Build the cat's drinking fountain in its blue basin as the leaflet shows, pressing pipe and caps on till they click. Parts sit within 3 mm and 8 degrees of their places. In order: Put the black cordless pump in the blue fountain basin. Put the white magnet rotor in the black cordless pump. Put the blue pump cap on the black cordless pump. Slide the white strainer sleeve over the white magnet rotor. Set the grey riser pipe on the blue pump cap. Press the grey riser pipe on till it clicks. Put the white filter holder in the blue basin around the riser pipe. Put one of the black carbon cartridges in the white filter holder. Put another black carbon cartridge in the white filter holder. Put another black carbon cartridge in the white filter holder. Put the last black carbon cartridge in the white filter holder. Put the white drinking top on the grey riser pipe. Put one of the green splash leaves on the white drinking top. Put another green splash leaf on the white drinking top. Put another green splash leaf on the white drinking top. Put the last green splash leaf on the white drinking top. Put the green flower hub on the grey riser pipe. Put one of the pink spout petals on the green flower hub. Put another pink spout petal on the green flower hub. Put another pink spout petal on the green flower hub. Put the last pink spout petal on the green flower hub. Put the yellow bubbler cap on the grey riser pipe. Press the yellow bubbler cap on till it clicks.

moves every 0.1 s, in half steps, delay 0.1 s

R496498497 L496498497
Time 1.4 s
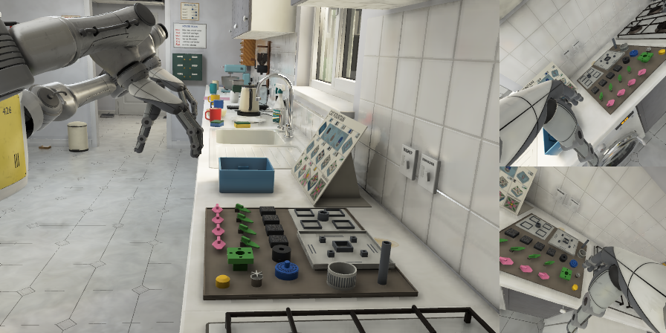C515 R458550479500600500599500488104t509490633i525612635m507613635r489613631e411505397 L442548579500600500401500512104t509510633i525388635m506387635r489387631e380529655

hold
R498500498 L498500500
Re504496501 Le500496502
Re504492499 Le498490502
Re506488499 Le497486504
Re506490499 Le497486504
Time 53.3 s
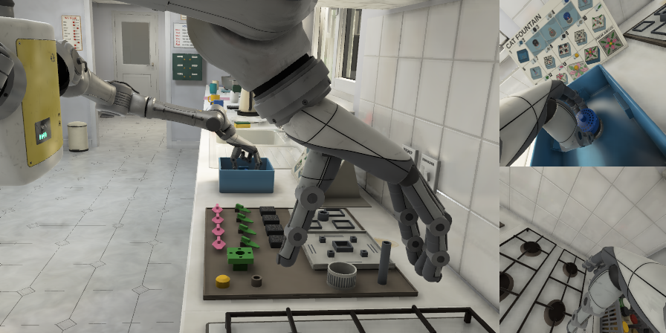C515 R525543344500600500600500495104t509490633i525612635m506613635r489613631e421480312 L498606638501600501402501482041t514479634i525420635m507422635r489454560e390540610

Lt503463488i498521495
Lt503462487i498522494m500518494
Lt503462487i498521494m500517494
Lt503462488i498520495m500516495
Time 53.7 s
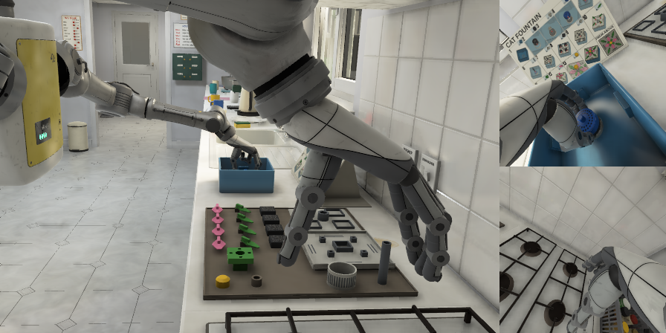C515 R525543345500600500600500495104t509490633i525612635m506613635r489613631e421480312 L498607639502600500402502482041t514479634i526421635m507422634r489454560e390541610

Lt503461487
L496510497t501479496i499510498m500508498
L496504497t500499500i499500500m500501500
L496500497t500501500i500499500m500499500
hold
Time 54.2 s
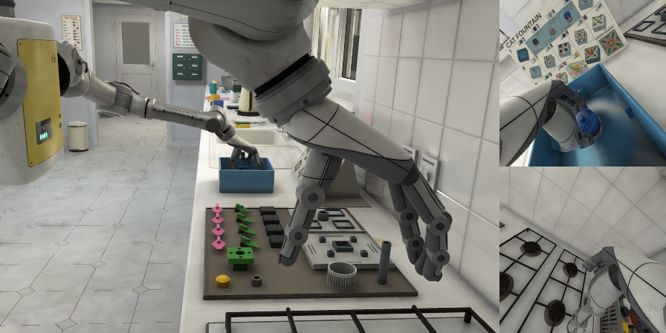C515 R525543345500600500600500495104t509490633i525612635m506613635r489613631e421480312 L498607638501600500402501482045t513482634i526420635m507421634r489454560e390540610

Li500499500m500499500
L496498497t500500499
L496496499t499504499i500495500m500496500r500500501
L498496500t499508500i500491500m500491500r500502505
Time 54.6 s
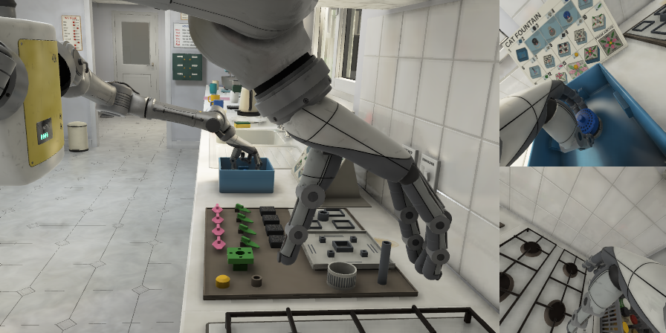C515 R525543345500600500600500495104t509490633i525612635m506613635r489613631e420480312 L498607638501600500402501482048t513483633i526418635m507419635r489454560e390540610

L498482500t499509500i500489500m500486500r500503507
L498458500t499508500i500489500m500488500r500502507
L502434486t499508500i500490500m500490500r500501506
L510418459500504500500t499506500
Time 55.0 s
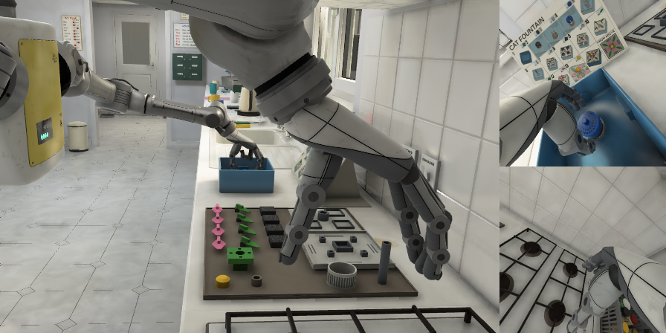C515 R525543345500600500600500495104t509490633i525612635m506613635r489613631e420480312 L498599637501600500402501482074t511494633i526403635m507403635r489457569e389536611

L519422428500508500500
L529442399500510500500r500500501
L534466380498510500500
L536482374498512500500
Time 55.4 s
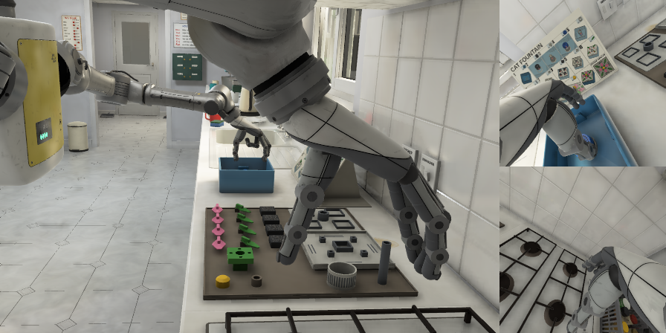C515 R525543345500600500600500495104t509490633i525612635m506613635r489613631e420480312 L504587618501600500401501488080t511497633i526400635m507401635r489457571e390533612

L536490374500512500500
L536494374500512500500
L537496372498510500500
L535496374498510500500
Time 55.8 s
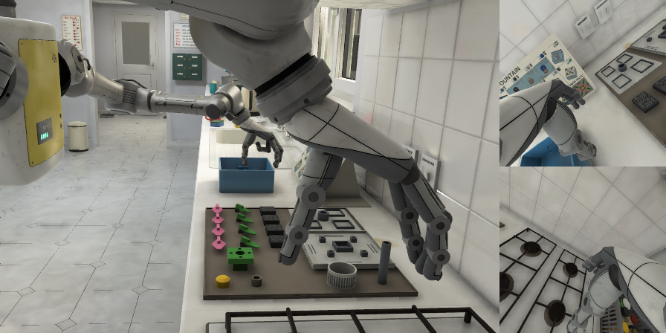C515 R525543345500600500600500495104t509490633i525612635m506613635r489613631e420480312 L512586591501600500400501496081t511497633i526400635m507401635r489457571e400541609

L535496374498512500500
L536496374500512500500
L536498374500512500500
L535498374500512500500
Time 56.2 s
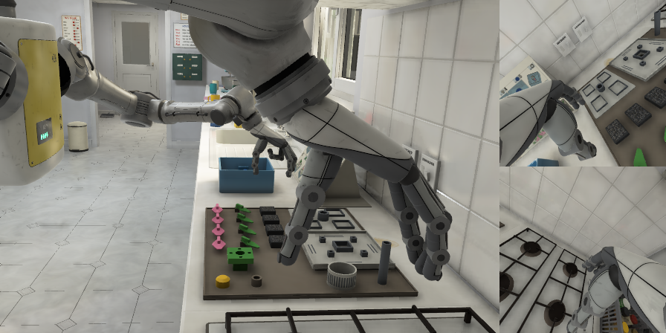C515 R525543345500600500600500495104t509490633i525612635m506613635r489613631e420480312 L521586564501600500400501504081t511497633i526400635m507401635r489457571e415549601

L535496374498512500500
L536496374498510500500
L536496376500510500500e586520438
L534496376500512500500e582514435
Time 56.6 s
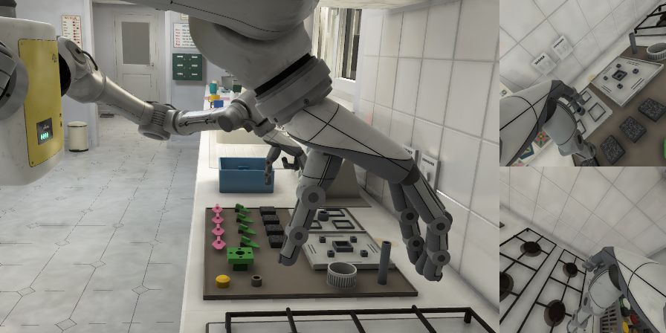C515 R525543344500600500600500495104t509490633i525612635m506613635r489613631e420480312 L529586537500600500401500512081t511497633i526400635m507401635r489457571e432555589

L535496374500512500500e579514427
L534498376500510500500e578512420
L534496376498510500500
L534496376498512498500
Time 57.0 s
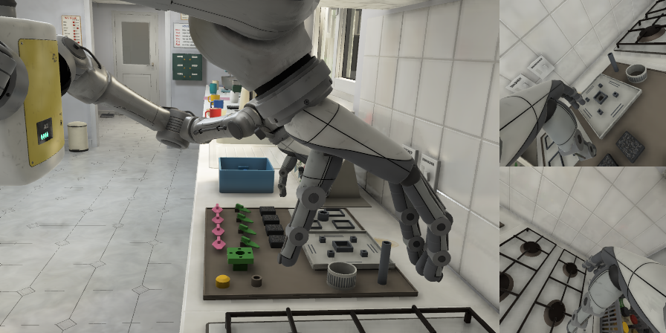C515 R525543344500600500600500495104t509490633i525612635m506613635r489613631e420479312 L537585510499600500402499520081t511497633i526400635m507401635r489457571e449557573

L534496376500512498500
L534500376500510498500
L534506378498510498500
L534516380498510498500
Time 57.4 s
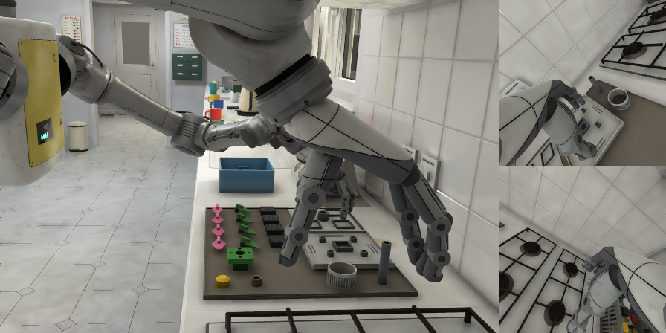C515 R525543344500600500600500495104t509490633i525612635m506613635r489613631e420479312 L545586483499600500404499528081t511497633i526400635m507401635r489457571e462557553

L530534391498510498500e536496408
L525556413500508498500
L517564442
L506560475498502498500
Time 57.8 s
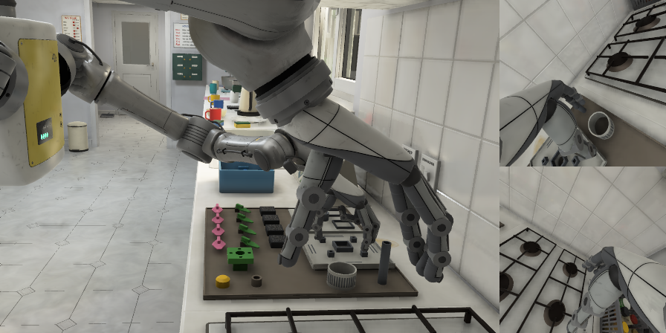C515 R525543344500600500600500495104t509490633i525612635m506613635r489613631e420479312 L551596463499600501406499533081t511497633i526400635m507401635r489457571e467558535

L498542498
L497520508
hold
hold
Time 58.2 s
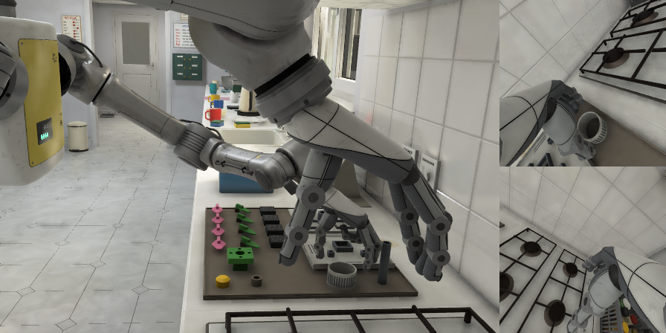C515 R525543345500600500600500495104t509490633i525612635m506613635r489613631e420479312 L551602462500600500406500534081t511497633i526400635m507401635r489457571e466560534

hold
hold
L497498504
L497498506
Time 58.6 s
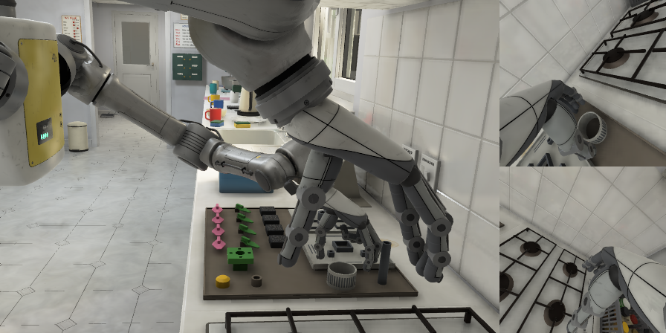C515 R525543344500600500600500495104t509490633i525612635m506613635r489613631e420479312 L551602462500600500406500534081t511497633i526400635m507401635r489457571e466561534

L497498506
hold
hold
L498508502t501496500i500503500m500502500
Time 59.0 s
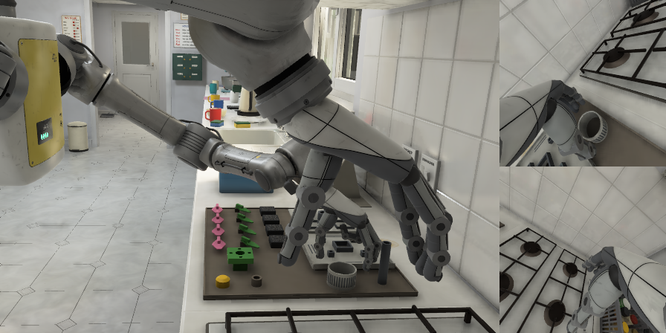C515 R525543344500600500600500495104t509490633i525612635m506613635r489613631e420479312 L551602463500600500406500534081t511497633i526400635m507401635r489457571e466561535

L497520504t501493500i500506500m500506500
L497524504t502490500i500509500m500509500
L498520502t502490501i500510500m500510501
L496514501t501495500i500510500m500510500
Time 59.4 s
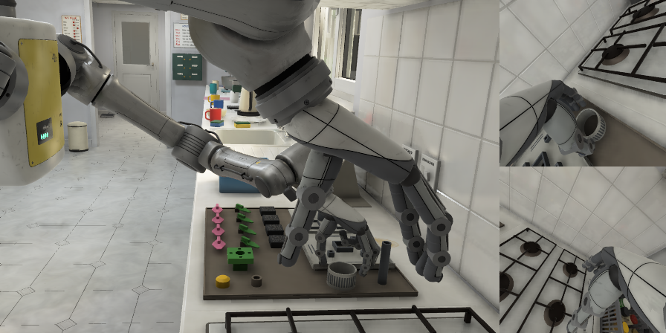C515 R525543344500600500600500495104t509490633i525612635m506613635r489613631e420479312 L552607463500600500406500534061t512487634i526410635m507410635r489457571e465562534

L496508501t501497500i500505500m500505500
Lt500497500i499500500m500504500
L498500502t501486499i499506500m500505499r500500499
Lt502471495i499514498m500513497r500500497
Lt504459488i499521496m500519494
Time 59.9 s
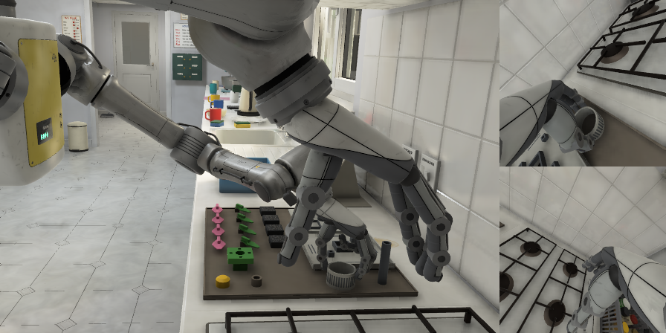C515 R525543344500600500600500495104t509490633i525612635m506613635r489613631e420479312 L551608463500600500406500534053t513484634i525415635m507415635r489457571e464563534

Lt503462489m499518495r500500497
Lt503463490m499519495r500500497
L498494502t502470493i498517497m499516496r500500497
L497474506t501476495i498514498m500513497r500500497
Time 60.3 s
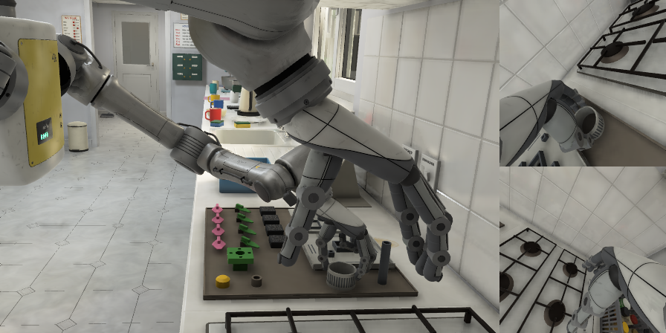C515 R525543344500600500600500495104t509490633i525612635m506613635r489613631e420479312 L551608463500600500406500534051t513483634i526415635m507416635r489457566e464563534

L493450517t501482497i499510499m500509498r500499497
L483436550500496500500t500487498i499508499m500507499r500499497
L471436587500490500500t500490499i499506500m500505500r500499497e489486577
L463450616500488502500t500491499r500499498
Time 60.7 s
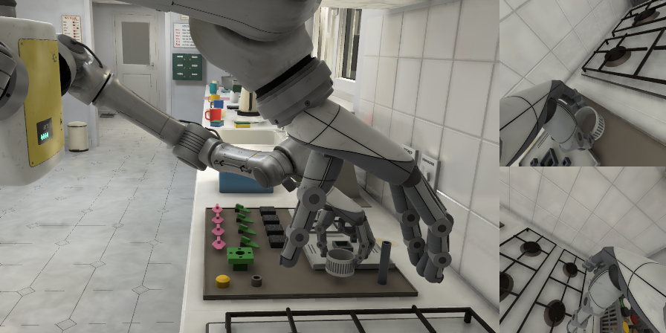C515 R525543344500600500600500495104t509490633i525612635m506613635r489613631e420479312 L549598470501600500405500532052t513484634i526415635m507416635r489456562e463561544

L459468627500490502500t500486498i499508499m500507498r500498499
L459480631500490502500t501481497i499510498m500509497
L460486634500488502500t501480497m500509498
L458490633500488502500t501477496i499511498m500510498r500499499e440490592
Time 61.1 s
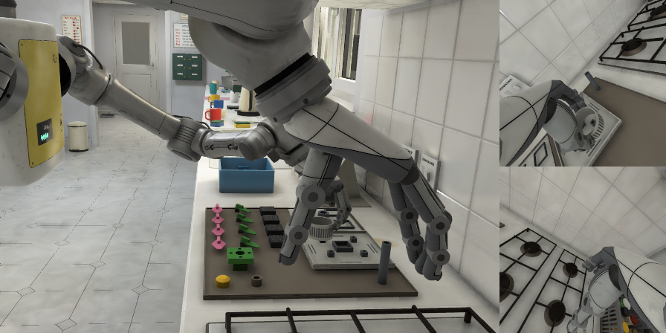C515 R525543345500600500600500495104t509490633i525612635m506613635r489613631e420480312 L541591496501600500403501524052t513484634i526416635m507417635r489454561e453561565

L458492633500490502500t501476496i499512499
L458492635502490502500t501476496
L458492635502488502500t501477496
L458492633500488500500t501479496i499511498
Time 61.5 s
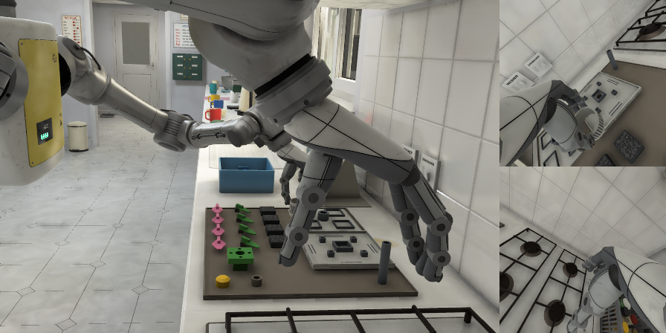C515 R525543344500600500600500495104t509490633i525612635m506613635r489613631e420479312 L533589524501600500401501516051t513484634i526416636m507416635r489453560e437558584

L458492633500488500500t501480497m499509498
L458492633500488502500t501481497i499510498
L459490631500490502500t501481497
L459490631500490500500t501481497m500509498e427454556
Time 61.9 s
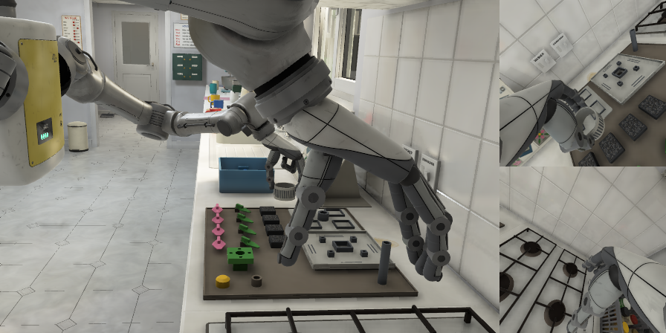C515 R525543344500600500600500495104t509490633i525612635m506613635r489613631e420479312 L524588551500600499400500508052t513484634i526416635m506416635r489453560e420552598

L459492631502488500500t501480497
L459492631502488500500t501479497
L459490631500488500500t501479497
L459490631500488502500t501480497
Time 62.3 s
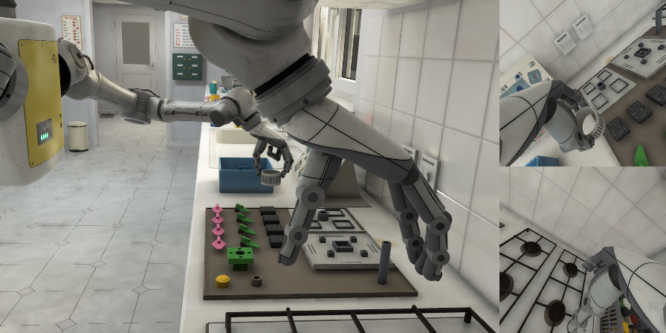C515 R525543345500600500600500495104t509490633i525612635m506613635r489613631e420480312 L516586579500600500400500500052t513484634i526416635m507416635r489453560e404541608

L459490629500488502500t501480497
L459492629502488500500t501480497
L459494629502488500500t501481497
L459498629500488500500t501481497
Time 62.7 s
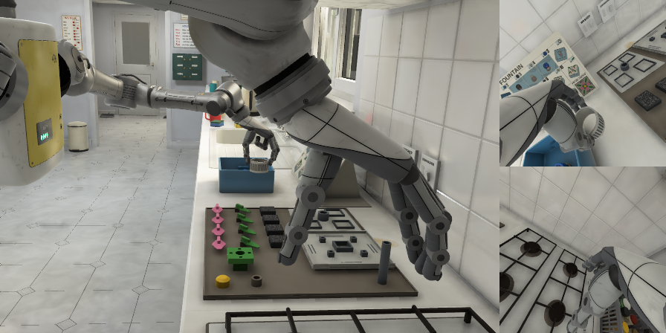C515 R525543345500600500600500495104t509490633i525612635m506613635r489613631e420480312 L507584607500600500400500491052t513484634i526416635m507416635r489453560e393531612

R498498500 L459506627500490500500t501481497
L463526616502490500500t501481497
L468544598502490500500t501481497
L479552562t501481497
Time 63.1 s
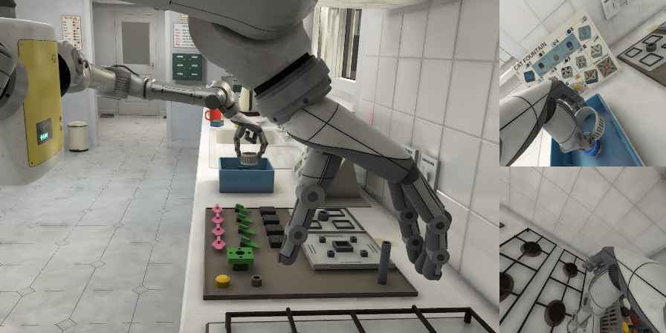C515 R525543345500600500600500495104t509490633i525612635m506613635r489613631e420480312 L500588633500600499401500484052t513484634i526416635m507416635r489453560e389529613

L490548527t501481497
L495530505t501481497
Lt501481497
Lt501481497
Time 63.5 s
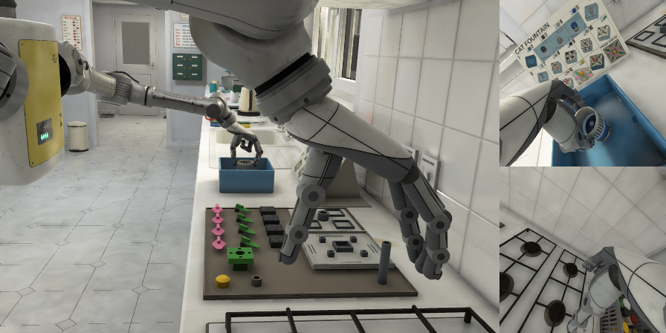C515 R525543345500600500600500495104t509490633i525612635m506613635r489613631e420480312 L498596639500600499402500482052t513484634i526416635m507416635r489453560e389532612

Lt501481497
Lt501481497
Lt501481497
L501498496t501481497
Lt501481497
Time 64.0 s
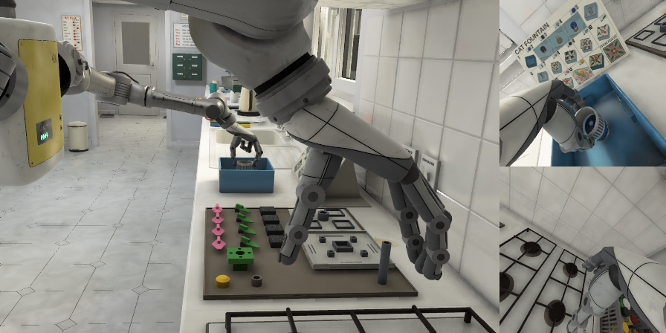C515 R525543345500600500600500495104t509490633i525612635m506613635r489613631e420480312 L498596639500600500402500482052t513484634i526416635m507416635r489453560e389532612

Lt501481497
Lt501481497
Lt501481497
Lt501481497
L498500498t501481497
L498504498502500500500t501481497
